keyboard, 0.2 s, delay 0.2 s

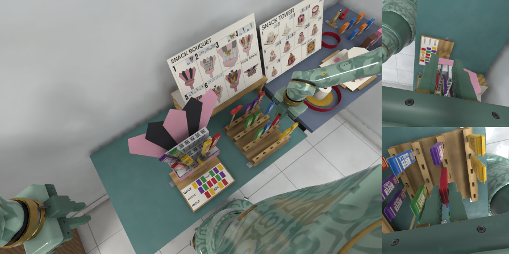R 322 737 394, 0 100 0, 57 0 -82, 11. L -267 468 19, 14 98 11, -57 -1 82, 22. Base. Camera 905, -5 90 43, 100 5 0

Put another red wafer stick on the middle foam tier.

R> a2 r47 s1 x2
